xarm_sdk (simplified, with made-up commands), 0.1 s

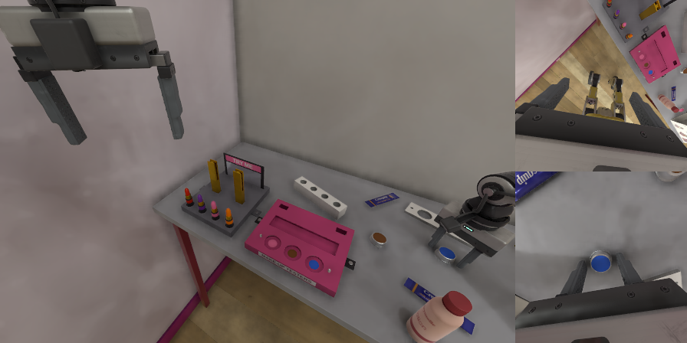R 368 -513 18, 0 -1 -100, 93 37 0, 54. L 385 122 376, 0 0 -100, 0 -100 0, 110. Base. Camera 126 -10 493, 79 -9 -60, -12 -99 0
right.set_servo_cartesian([367.9, -512.9, 18.4, -179.7, 0.2, 111.7])
right.set_gripper_position(418)
left.set_servo_cartesian([384.7, 122.0, 376.4, 180.0, 0.0, 0.0])
left.set_gripper_position(850)
base.move(0.0, 0.0, 0.0)

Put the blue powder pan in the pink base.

right.set_servo_cartesian([368.0, -512.7, 18.6, -179.7, 0.2, 111.7])
right.set_gripper_position(240)
base.move(-0.1, 0.0, 0.0)
